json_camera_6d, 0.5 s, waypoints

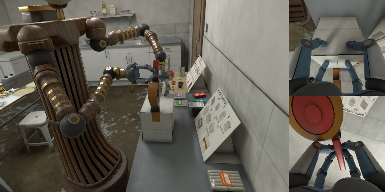R 66 -131 1052, 98 2 -22, 14 -82 55, 12, tips 0 -17 175, 28 3 179, 20 15 171, -9 -4 170. L 112 -10 1312, -3 99 -10, 83 8 56, 90, tips 0 54 179, 55 0 179, 0 -55 179, -56 1 179. Base. Camera 1544, -7 -90 -43
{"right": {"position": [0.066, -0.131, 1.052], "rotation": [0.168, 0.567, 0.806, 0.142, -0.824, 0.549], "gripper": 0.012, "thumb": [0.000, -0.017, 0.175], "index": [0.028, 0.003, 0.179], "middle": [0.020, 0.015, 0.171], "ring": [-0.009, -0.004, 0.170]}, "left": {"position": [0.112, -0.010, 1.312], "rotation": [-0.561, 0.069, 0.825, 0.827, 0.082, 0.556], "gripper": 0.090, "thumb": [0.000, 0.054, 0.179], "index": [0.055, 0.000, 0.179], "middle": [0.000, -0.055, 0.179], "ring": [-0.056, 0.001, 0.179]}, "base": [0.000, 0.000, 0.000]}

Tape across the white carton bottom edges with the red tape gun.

{"right": {"position": [0.066, -0.123, 1.052], "rotation": [0.170, 0.523, 0.835, 0.136, -0.852, 0.506], "gripper": 0.000, "thumb": [-0.002, 0.004, 0.161], "index": [-0.016, 0.000, 0.148], "middle": [0.000, -0.014, 0.152], "ring": [0.013, 0.000, 0.153]}, "left": {"position": [0.113, -0.007, 1.314], "rotation": [-0.562, 0.055, 0.825, 0.827, 0.072, 0.558], "gripper": 0.075, "thumb": [0.000, 0.054, 0.179], "index": [0.055, 0.000, 0.179], "middle": [0.003, -0.050, 0.178], "ring": [-0.052, 0.003, 0.179]}, "base": [0.000, 0.000, 0.000]}
